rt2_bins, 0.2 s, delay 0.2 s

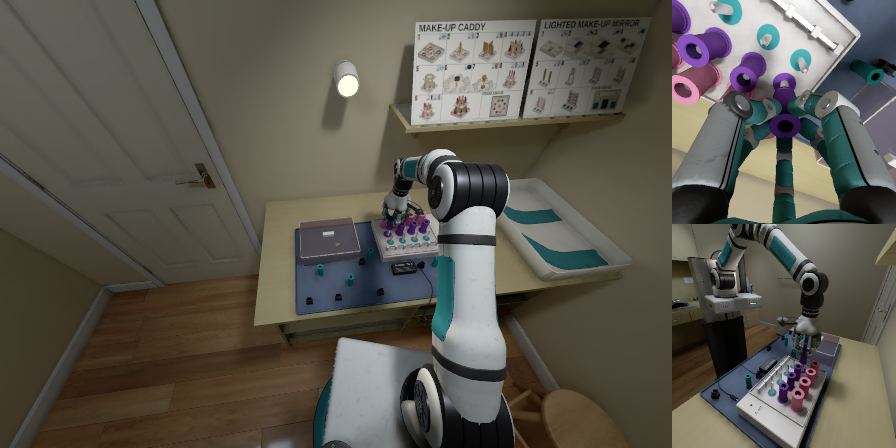R 688 62 160, -1 0 -100, 8 100 0, 24, tips 0 -18 146, 19 -6 146, 13 17 146, -12 17 147, -19 -6 146. Base. Camera 20 199 868, 64 10 -76, 16 -99 0

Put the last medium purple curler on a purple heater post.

0 128 128 115 128 128 128 240 128 128 128 128 128 128 128 128 128 128 128 128 128 128 128 128 128 128
